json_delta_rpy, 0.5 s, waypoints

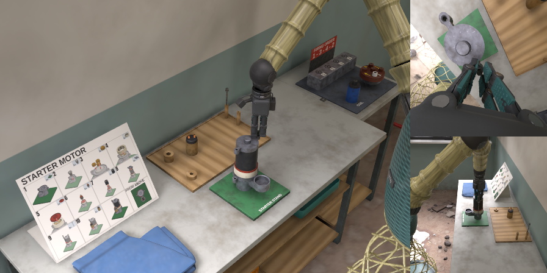R 584 -273 242, 0 0 -100, -1 -100 0, 14. Camera 689 1177 1358, 4 -78 -62, -100 -5 0

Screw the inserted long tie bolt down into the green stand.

{"arm": {"position": {"x": -0.2, "y": -1.4, "z": -0.5}, "rotation": {"roll": 0.1, "pitch": 0.0, "yaw": -0.2}, "grip": 0.00}}
